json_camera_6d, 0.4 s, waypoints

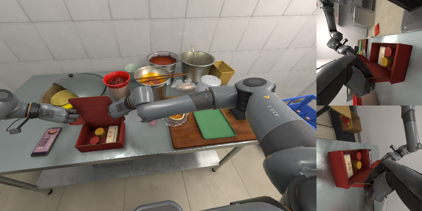R -199 40 607, -28 12 95, -89 33 -31, 1, tips 17 34 121, 24 48 122, 6 56 122, -13 41 63. L -416 58 593, 14 8 99, -97 -17 16, 2, tips 18 -32 121, 24 -47 121, 6 -53 122, -13 -40 63. Base. Head -8 46. Camera 626, 0 -69 -72
{"right": {"position": [-0.199, 0.040, 0.607], "rotation": [0.351, 0.936, -0.017, -0.892, 0.329, -0.309], "gripper": 0.001, "thumb": [0.017, 0.034, 0.121], "index": [0.024, 0.048, 0.122], "middle": [0.006, 0.056, 0.122], "ring": [-0.013, 0.041, 0.063]}, "left": {"position": [-0.416, 0.058, 0.593], "rotation": [-0.177, 0.983, -0.052, -0.974, -0.167, 0.155], "gripper": 0.002, "thumb": [0.018, -0.032, 0.121], "index": [0.024, -0.047, 0.121], "middle": [0.006, -0.053, 0.122], "ring": [-0.013, -0.040, 0.063]}, "base": [0.000, 0.000, 0.000], "head": [-0.138, 0.803]}

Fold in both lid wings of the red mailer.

{"right": {"position": [-0.210, 0.041, 0.605], "rotation": [0.122, 0.991, -0.064, -0.988, 0.114, -0.106], "gripper": 0.000, "thumb": [0.019, 0.051, 0.116], "index": [0.023, 0.038, 0.119], "middle": [0.006, 0.047, 0.120], "ring": [-0.013, 0.041, 0.059]}, "left": {"position": [-0.404, 0.057, 0.591], "rotation": [0.057, 0.996, -0.064, -0.997, 0.054, -0.049], "gripper": 0.000, "thumb": [0.019, -0.048, 0.117], "index": [0.023, -0.039, 0.119], "middle": [0.006, -0.044, 0.119], "ring": [-0.013, -0.040, 0.059]}, "base": [0.000, 0.000, 0.000], "head": [-0.138, 0.803]}
